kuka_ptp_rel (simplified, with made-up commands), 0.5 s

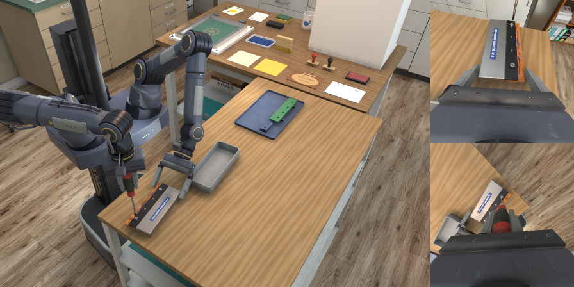R joints 26 40 56 74 -51 92 -121, 534 -237 192, 0 -1 -100, -51 -86 1, 29. L joints -9 53 5 104 89 24 33, 504 -82 23, 25 -78 -58, -95 -31 0, 104. Torso joints 508. Camera 1221 -571 996, -53 53 -66, 71 71 1

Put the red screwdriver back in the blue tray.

R: PTP_REL {A1 -0.43, A2 -0.92, A3 -3.21, A4 -4.06, A5 7.45, A6 0.19, A7 20.39}
R: GRIP(0.0)
L: PTP_REL {A1 1.68, A2 -6.63, A3 -1.39, A4 4.77, A5 -3.83, A6 2.35, A7 3.11}
